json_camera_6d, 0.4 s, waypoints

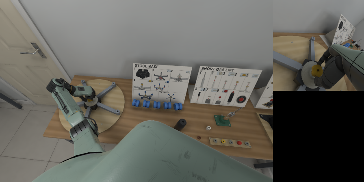R -352 50 914, -1 58 82, 92 -33 24, 24, tips 10 27 148, 20 87 150, 8 54 76, -13 52 67. Base. Head -61 54. Camera 1625, 0 -58 -81
{"arm": {"position": [-0.352, 0.050, 0.914], "rotation": [-0.403, -0.750, 0.525, 0.915, -0.326, 0.237], "gripper": 0.024, "thumb": [0.010, 0.027, 0.148], "index": [0.020, 0.087, 0.150], "middle": [0.008, 0.054, 0.076], "ring": [-0.013, 0.052, 0.067]}, "base": [0.000, 0.000, 0.000], "head": [-1.059, 0.949]}

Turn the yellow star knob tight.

{"arm": {"position": [-0.353, 0.022, 0.874], "rotation": [-0.402, -0.750, 0.526, 0.916, -0.324, 0.237], "gripper": 0.042, "thumb": [0.018, 0.014, 0.149], "index": [0.020, 0.100, 0.150], "middle": [0.008, 0.052, 0.086], "ring": [-0.013, 0.051, 0.074]}, "base": [0.000, 0.000, 0.000], "head": [-1.059, 0.949]}
